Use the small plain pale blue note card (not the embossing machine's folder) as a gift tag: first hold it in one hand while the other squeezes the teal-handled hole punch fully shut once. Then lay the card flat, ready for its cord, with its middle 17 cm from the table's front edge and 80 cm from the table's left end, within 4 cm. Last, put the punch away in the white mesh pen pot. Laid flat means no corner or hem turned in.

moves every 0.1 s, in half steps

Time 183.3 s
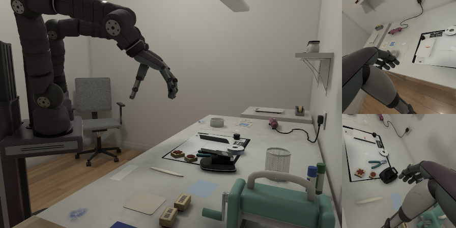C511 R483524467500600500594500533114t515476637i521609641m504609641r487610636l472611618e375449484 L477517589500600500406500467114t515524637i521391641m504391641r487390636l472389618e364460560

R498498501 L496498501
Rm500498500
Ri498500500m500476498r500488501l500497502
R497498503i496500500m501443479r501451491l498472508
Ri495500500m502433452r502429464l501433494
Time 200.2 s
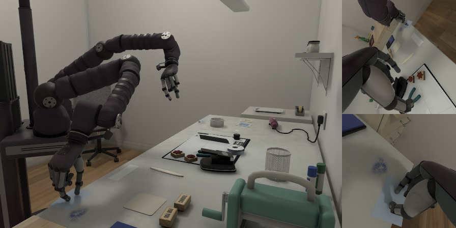C511 R426593425501600502459502409008t515525639i515560641m507535580r491532570l478532563e454503530 L502535545531594485543500590044t515500640i515417640m507465580r491468570l478468563e411481594

R485504475502534499500
R489504482502524499500
R492504492502514499500
Ri499507502
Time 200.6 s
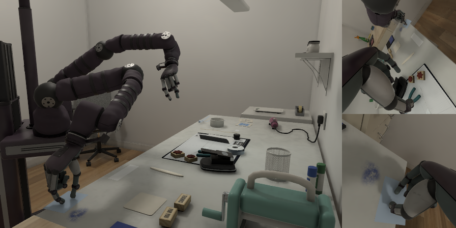C511 R424593421501600502444502417007t515525639i515559641m507535580r491532570l478532563e457510527 L502535545531594485543500590044t515500640i515417640m507465580r491468570l478468563e411481594

R498504501500502500500
R498504501
hold
Ri499506501
R499506504
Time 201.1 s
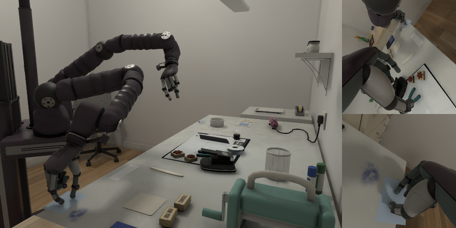C511 R424593421501600501444502417008t515525639i515560641m507535580r491532570l478532563e457511527 L502535545531594485543500590044t515500640i515417640m507465580r491468570l478468563e411481594

R503506510500506500500
R507506517500516500500i499506502e506544523
R508506523500526500500i499504502e506554528
R511508526502534499500
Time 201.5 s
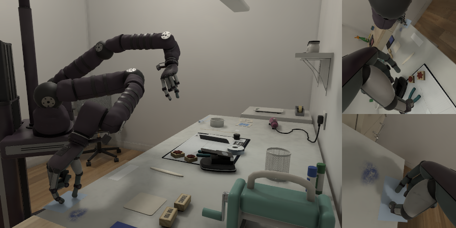C511 R425593423501600500437501422010t515525639i515565642m507535580r491532570l478532563e458516531 L502535545531594485543500590044t515500640i515417640m507465580r491468570l478468563e411481594

R512508530502538499500i499499500
R514508529502540499500i500497500
R514508527504538499500i500496499
R511508524504532499500i500495499
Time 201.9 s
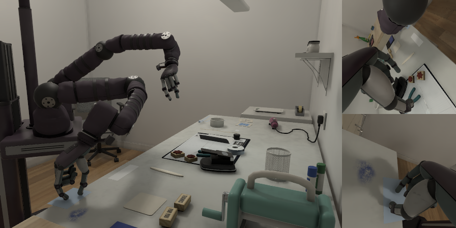C511 R428593427501600499421500439010t515525639i514564642m507535580r491532570l478532563e458523535 L502535545531594485543500590044t515500640i515417640m507465580r491468570l478468563e411481594

R507508519504522499500i500495499
Ri500495500
hold
R501506504
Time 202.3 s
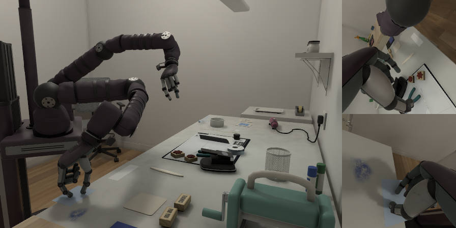C511 R428593429500600500415500447008t515525639i514560641m507534580r491532570l478532563e458525535 L502535545531594485543500590044t515500640i515417640m507465580r491468570l478468563e411481594

Ri501498500
Ri501498500
R501502504
R501496504
R495486504503502495500t500497500i500502500
R485470500503504489500i500503500
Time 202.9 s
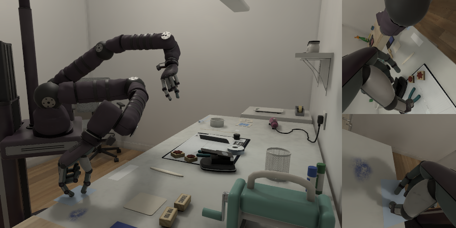C511 R429592430501600501415502447007t515524639i515558641m507534580r491532570l478532563e458524535 L502535545531594485543500590044t515500640i515417640m507465580r491468570l478468563e411481594

R468462496507508473500t500497500i500504500e499434465
R448466493511512456500e489388430
R431476490517518439500e476354388
R421486491518520431500e451340354
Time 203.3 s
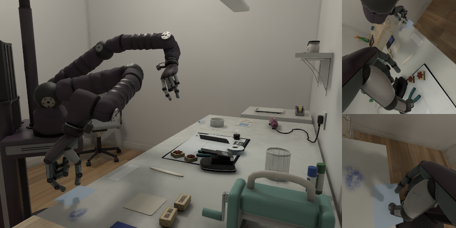C511 R422587429525597507415526454012t515521640i515562641m507535580r491532570l478532563e456506523 L502535545531594485543500590044t515500640i515417640m507465580r491468570l478468563e411481594

R418496489520522428500e432360328
R421506491521522426500e405378306
R428512493520522428500e384404304
R442514493517520435500e377434324
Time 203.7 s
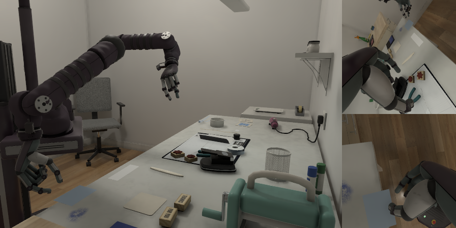C511 R410587427567573512431567472012t515521640i515562641m507535580r491532570l478532563e441482489 L502535545531594485543500590044t515500640i515417640m507465580r491468570l478468563e411481594

R453514496513516442500e386468351
R464516496513514449500e399502368
R470522498513514449500e416530376
R479528498515516448500e428558381
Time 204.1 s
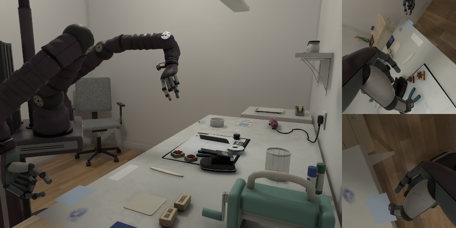C511 R405588426589545509457589485012t515521640i515562641m507535580r491532570l478532563e422480463 L502535545531594485543500590044t515500640i515417640m507465580r491468570l478468563e411481594

R485534500514518446500e438582386
R496542501515518442500e439602392
R509542504514516446500e449602412
R524532504512512459500
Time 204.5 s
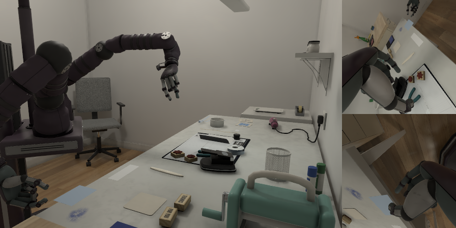C511 R405594426599510502490599496012t515521640i515562641m507535580r491532570l478532563e411496444 L502535545531594485543500590044t515500640i515417640m507465580r491468570l478468563e411481594

R534518503508508477500
R542508501
R542502501
R534500501500500500500
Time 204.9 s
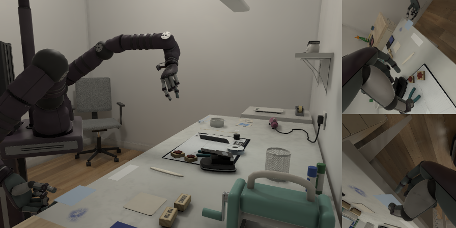C511 R412596426600500499500600500012t515521640i515562641m507535580r491532570l478532563e411499443 L502535545531594485543500590044t515500640i515417640m507465580r491468570l478468563e411481594

R521500500
hold
hold
hold
R500498500t500504500i500496500
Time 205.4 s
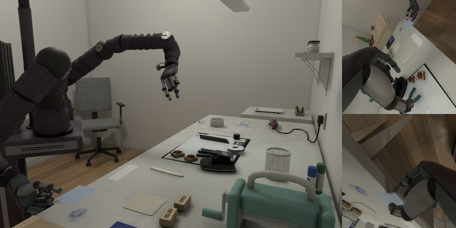C511 R415596425600500499500600500012t515521640i515562641m507535580r491532570l478532563e412498444 L502535545531594485543500590044t515500640i515417640m507465580r491468570l478468563e411481594

R502498499i500496499m500501499r500500499l500500499
Rt500505500i500495500m500501500r500501500l500499500
Rt500505500i500495500r500501500l500499500
Rr500500501l500500501
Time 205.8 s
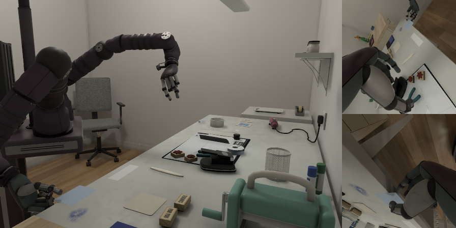C511 R416596425600500499500600500005t515527639i515557641m507535580r491533570l478531563e412498444 L502535545531594485543500590044t515500640i515417640m507465580r491468570l478468563e411481594

Rt500504500i500495500r500499500
Rt500504500i500495500
Rt500504500i500495500
Rt500504500i500495500
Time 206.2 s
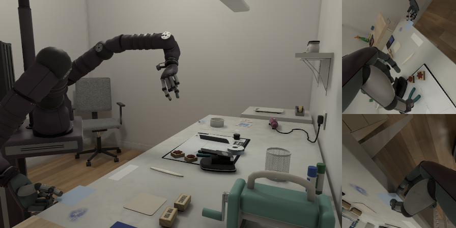C511 R416596425600500499500600500000t515531640i515551641m507535580r491532570l478532563e412498444 L502535545531594485543500590044t515500640i515417640m507465580r491468570l478468563e411481594

Rt500504500i500495500
Rt500504500i500495500
Rt500504500i500494500
Rt500506499i501493499
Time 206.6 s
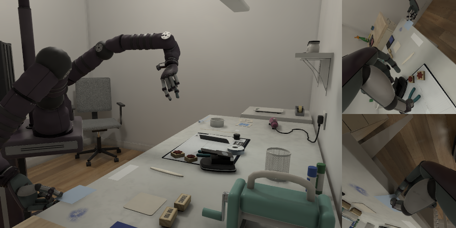C511 R416596425600500499500600500000t515533640i515548642m507535580r491532570l478532563e412498444 L502535545531594485543500590044t515500640i515417640m507465580r491468570l478468563e411481594

Rt500507499
Rt500507498i501493497m499500499l500500499
Rt500510497i501490495m500500496r500501497l500500497
Ri501490496r500500496
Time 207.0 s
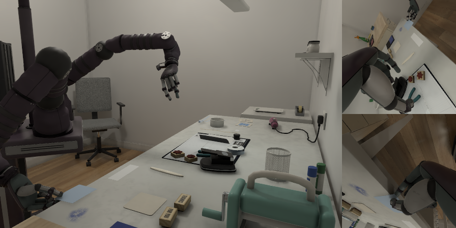C511 R416596425600500499500600500000t515533641i515547642m507536579r491532569l478532562e412498444 L502535545531594485543500590044t515500640i515417640m507465580r491468570l478468563e411481594

Rm500500496l500500497
Rm500500496r500501496l500500497
Rm500500496r500501496l500501497
Rm500500496l500501497
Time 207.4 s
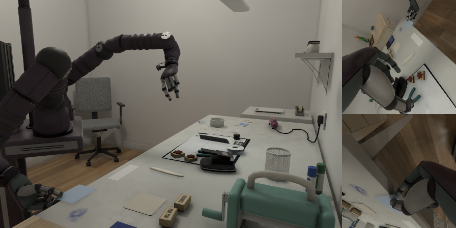C511 R416596425600500499500600500000t515533641i515547642m507536574r491533564l478532558e412498444 L502535545531594485543500590044t515500640i515417640m507465580r491468570l478468563e411481594

Rm500500496r500501498
R500492500l500501498
R501482502r500501499
R505464505495498497500
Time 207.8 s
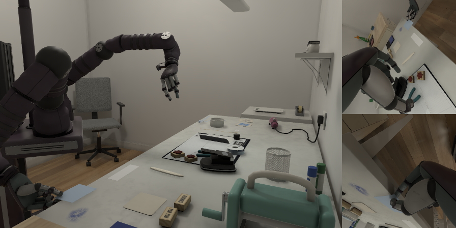C511 R416595425600500499500600500000t515533641i515547642m507536570r491534562l478533555e412497444 L502535545531594485543500590044t515500640i515417640m507465580r491468570l478468563e411481594

R513448509488492495500t501509497i502491496
R527428515476484488500t501508498m500500501
R543414521464474481500r500500501l500500501e497442536
R562408531452466476500t500509498i501492497
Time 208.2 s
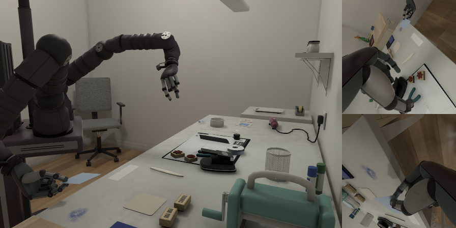C511 R421583428600494508507599487000t515532641i515546642m507536571r491534562l478533555e411487449 L502535545531594485543500590044t515500640i515417640m507465580r491468570l478468563e411481594

R574410536444460472500m500499501
R583416539437456468500
R586422541435454466500
R588430540435454468500
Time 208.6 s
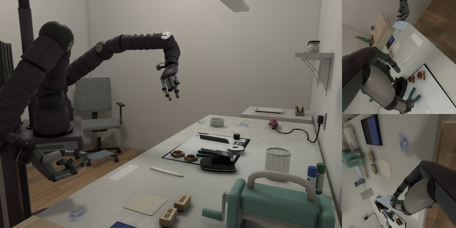C511 R435567436591485538532585457000t515533641i515547642m507535572r491534563l478533556e410477457 L502535545531594485543500590044t515500640i515417640m507465580r491468570l478468563e411481594

R590434542435454468500
R591440543435454468500
R593444543435454466500e513478532
R595448544435456466500e517482531
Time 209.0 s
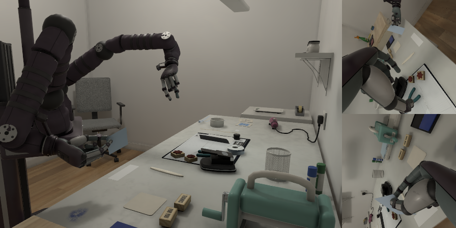C511 R451556446573490568561554442000t515533641i515547642m507535572r491534563l478533556e411471463 L502535545531594485543500590044t515500640i515417640m507465580r491468570l478468563e411481594

R598452548437456466500
R599456551437456468500
R602460555435454468500
R603464557435454468500
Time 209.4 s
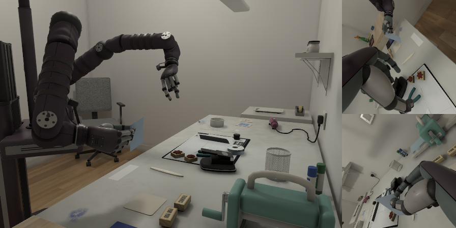C511 R469549456550509586585515450000t515533641i515547642m507535572r491534563l478533556e413468469 L502535545531594485543500590044t515500640i515417640m507465580r491468570l478468563e411481594

R603470559435456468500
R603476559435456468500
R601480559435456466500
R598486560435454466500i501491496
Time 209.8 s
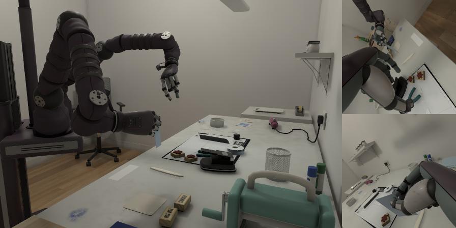C511 R487547466528538588595480478000t515533641i515547642m507535572r491534563l478533556e417467474 L502535545531594485543500590044t515500640i515417640m507465580r491468570l478468563e411481594

R596490561435454468500t501510497m500501499e540508539 L498500501
R596490561433456469500i502490496r500500499 L503506495499498496500
R594492563433456467500t500510497l499500499 L511516487498496492500
R594494563435456466500m500500499 L526534472496494487500
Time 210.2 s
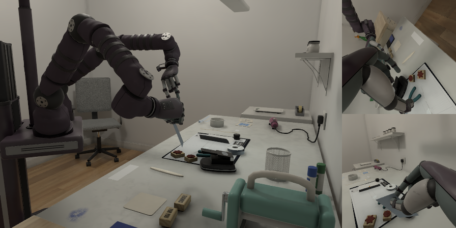C511 R504547477516568572590460518000t515533641i515547642m507536571r491534562l478533556e424468482 L503536544533593485542500591044t515500640i515417640m507465580r491468570l478468563e411481594

R595498565435454466500 L537550461493490481500
R598502569433454469500 L547562452492488477500
R596504571433454467500 L548564449491488475500
R596506571433456467500e550524567 L550566447491488475500
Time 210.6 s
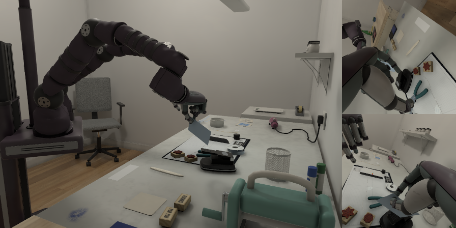C511 R522549487515589543569460560000t515533641i515547643m507536571r491534562l477533555e432471491 L512547536545588484536499593044t515500640i515417640m507465580r491468570l478468563e413485591

R596508571435456466500e551530571 L550566447491488475500
R594514570438458469500e551536571 L552566446491486474500
R589522567443460472500e549542565 L552566448491486474500
R580534559452468476500e549550557 L551566451491488475500
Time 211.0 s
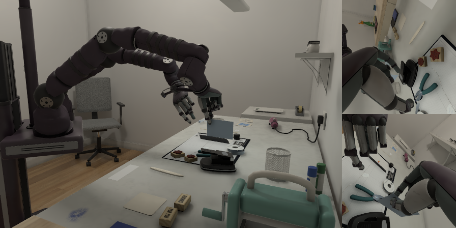C511 R540552498526596511542478588000t515533641i515547643m507536571r491534562l477533555e441477503 L523559526559579484528499596044t515500640i515417640m507465580r491468570l478468563e416492586

R573546555464474481500e547558549 L545568454492490477500
R567556548473482485500 L538566465495492483500
R562562543478486487500 L531566477496494487500
R554560537483488490500 L523564487
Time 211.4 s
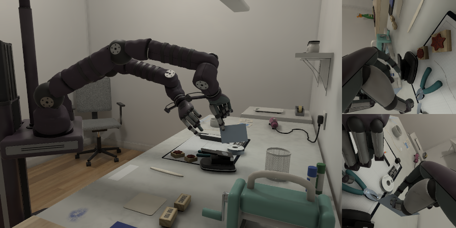C511 R554562506535594496527494596000t515533641i515547643m507536571r491534562l477533555e449488511 L531571519568572485522500597044t515500640i515417640m507465580r491468570l478468563e420504581

R546554533485490492500t500509498i501491496 L517560495
R534540526490494494500t500508498 L510546497
R521526517495496495500m500500501r500500501l501500501 L504530499
R508510508497498497500 L500514500
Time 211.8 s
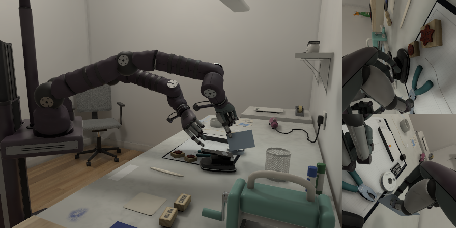C511 R562571511539592492522500597000t515533641i515547642m507536571r491534562l477533555e454498514 L534580518569571485522500598044t515500640i515417640m507465580r491468570l478468563e422513580

R501502504
hold
hold
Rm499499501
L496500501
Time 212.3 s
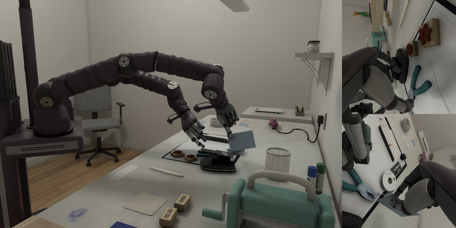C511 R562571511539591491522500598000t515533641i515547642m507536572r491534563l478533556e454498514 L534581518569571485522500598044t515500640i515417640m507465580r491468570l478468563e422514580

R498498501502498501500 L498506499500498500500
R499498502505498505500 L498516499500496500500
R499502502509496510500 L497530497500494500500
R499504504510494514500 L497540497500492500500
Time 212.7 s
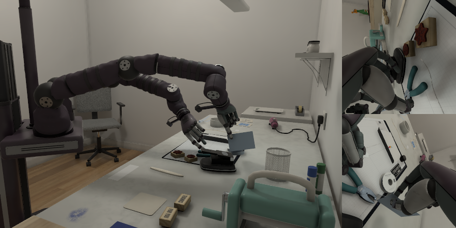C511 R563572512536593495520497598000t515533641i515547642m506535572r491534563l478533556e455502512 L534585517569571486519500598044t515500640i515417640m507465580r491468570l478468563e422516579

R501506504512494515500 L497540497
R499508502512494513500 L498536499
R496508501 L496526501
R494504502503498503500 L497518503
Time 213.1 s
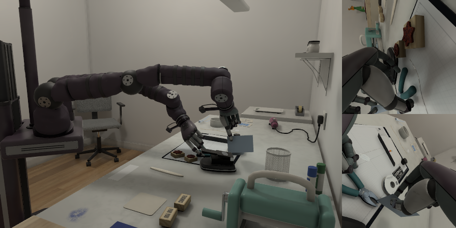C511 R563574512529596502517493598000t515533641i515547642m506535572r491534563l478533556e459516507 L535592517570571488517500598044t515500640i515417640m507465580r491468570l478468563e422520578

R495500504 L497508503
hold
hold
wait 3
R494496502
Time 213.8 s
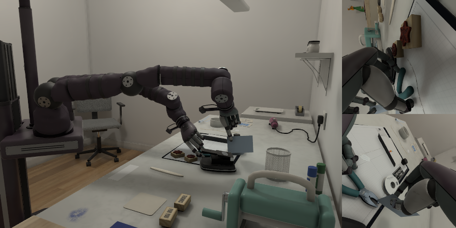C511 R563574513528596502517493598000t515533641i515547642m506535572r491534563l478533556e459517507 L535593517570571488517500598044t515500640i515417640m507465580r491468570l478468563e422521578

hold
hold
R494498502
hold
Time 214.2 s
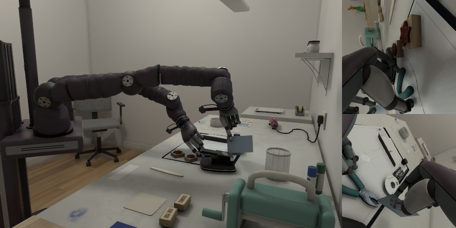C511 R562574513529596502517493598000t515533641i515547642m506535572r491534563l478533556e459516507 L535593517570571488517500598044t515500640i515417640m507465580r491468570l478468563e422521578

hold
hold
R494498502500498500500
R494500502
R496506501
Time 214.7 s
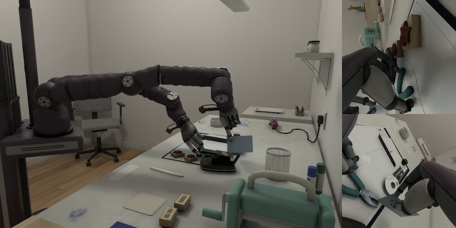C511 R562574513528596502517493598000t515533641i515547642m506535572r491534563l478533556e459517507 L535593517570571488517500598044t515500640i515417640m507465580r491468570l478468563e422521578

R496510501501498498500
R494514502
R494514502
R497512503
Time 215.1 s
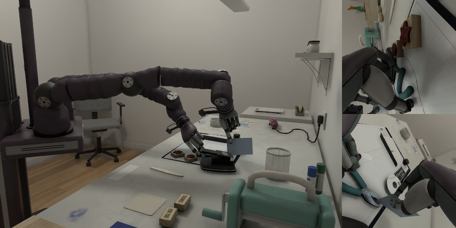C511 R562577513529596503516492598000t515533641i515547642m506535572r491534563l478533556e459517507 L535593517570571488517500598044t515500640i515417640m507465580r491468570l478468563e422521578

R496510501
R496506501
hold
hold
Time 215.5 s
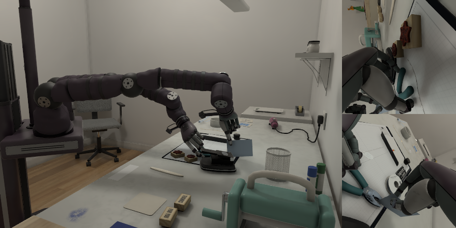C511 R563578513529596503516492598000t515533641i515547642m506535572r491534563l478533556e459518507 L535593517570571488517500598044t515500640i515417640m507465580r491468570l478468563e422521578

hold
Lt500495500i500505500
hold
Li500505500
Lt500498500i500505500
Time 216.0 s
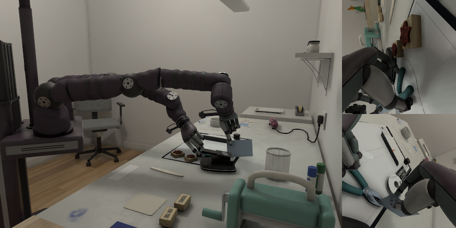C511 R563579513529596503516492598000t515533641i515547642m506535572r491534563l478533556e459518507 L535593517570571488517500598038t515496640i515421640m507465580r491468570l478468563e422521578

Li500505500
Lt500503500i500500501
Lt501488499i501513497m500500498r500500498l500500499
Lt502471497i502528492m500500496r500500496l500500497
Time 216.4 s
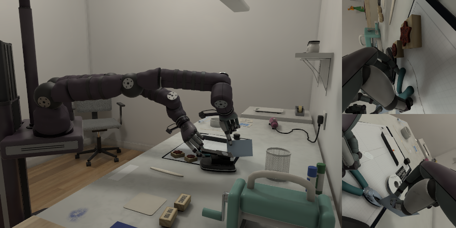C511 R563579513529596503516492598000t515533641i515547642m506535572r491534563l478533556e459518507 L535593517570571488518500598037t515496640i515424641m507465580r491468570l478468562e422521578

Lt503460493i504539485
Lm500500496r500500496l500500497
Lt503461490i503536485m500500496r500499496l500500497
Lm500500496
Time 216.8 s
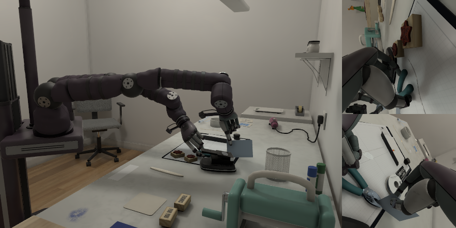C511 R563579513529596503516492598000t515533641i515547642m506535572r491534563l478533556e459518507 L535593517570571488517500598027t515490640i516430639m507465574r491467565l478468559e422521578

Lm500500496r500499497l500499497
Lm500500496r500499497l500499497
hold
Li507537485m500499496r500499497l500499497
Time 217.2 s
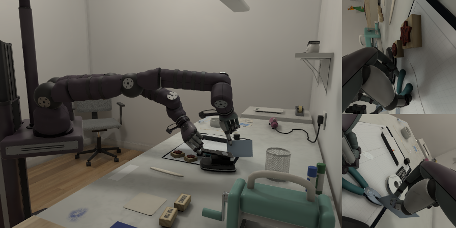C511 R563579513529596503516492598000t515533641i515547642m506535572r491534563l478533556e459518507 L535593517570571488518500598027t515489640i512430639m507465569r491466561l478467555e422521578

hold
Lt502462490r500499498l499499498
Lm500499498r500498498l499499499
Lt501467493i506532488m500499499
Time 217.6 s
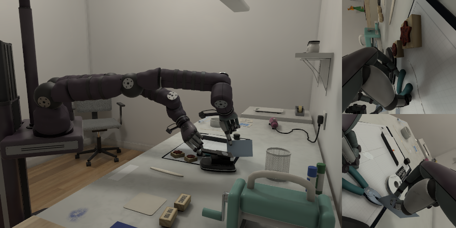C511 R563579513529596503516492598000t515533641i515547642m506535572r491534563l478533556e459518507 L535593517570571488518500598027t515489640i513430639m507463566r491464558l477466552e422521578

Lt501486499i503514497r500501500
Lt500501500i499499500m500501501r500502501l501501501
Lt501503500i498497500
Lt501503499i499497499r500500501
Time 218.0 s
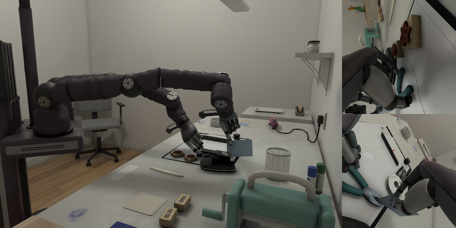C511 R563579513529596503516492598000t515533641i515547642m506535572r491534563l478533556e459518507 L534593517570571488518500598035t514493640i512423640m507464566r491466558l478466553e422521578

Lt501508499i501494499m500501505r500501505l500501503
Li503493500m500501507r500502507l500502506
Lt500505500m500502509r500501507
Lt500499500i502500501m500500508r500501506l500501506
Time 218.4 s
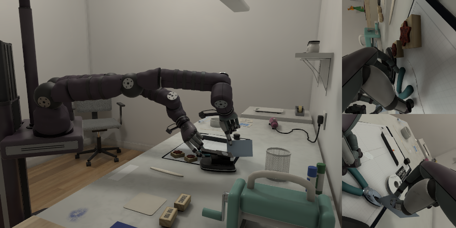C511 R563579513529596503516492598000t515533641i515547642m506535572r491534563l478533556e459518507 L535593517570571488518500598045t515501639i514417640m507465573r491467565l478468558e422521578

Lm500500506r500501504
Lt500497500r500501503l500500503
hold
hold
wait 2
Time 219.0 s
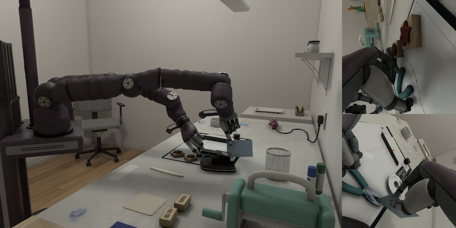C511 R563579513529596503516492598000t515533641i515547642m506535572r491534563l478533556e459518507 L535593517570571488517500598041t515498639i515419641m507465579r491468570l478468562e422521578

R494492502 L496490501
R494488502 L496480501
R494476502 L491458507
R496466501 L488438516e492444510
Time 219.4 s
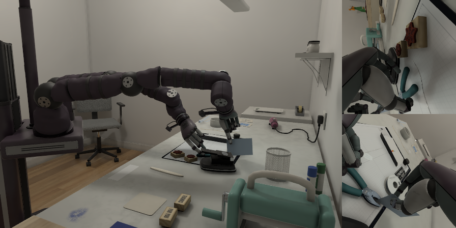C511 R562576513529596503516492598000t515533641i515547642m506535572r491534563l478533556e459517507 L534589518570571488517500598041t515498639i515419641m507465579r491468570l478468562e422518579

R496452501 L477420535e488408530
R493442504 L462412556e483386550
R482444511504502499500 L451408572
R471452523508504500500 L447410579
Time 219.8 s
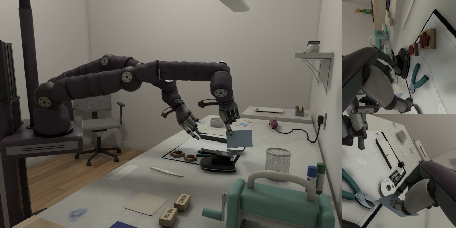C511 R561567514530595505516490598000t515533641i515547642m506535572r491534563l478533556e458512507 L528573528570570488517500598041t515498639i515419641m507465579r491468570l478468562e419498587

R454468536516506498500 L447414579
R442484547520508497500 L448420576
R430496555524510497500e455396517 L447422577
R420502564528510496500e453408509 L437424580
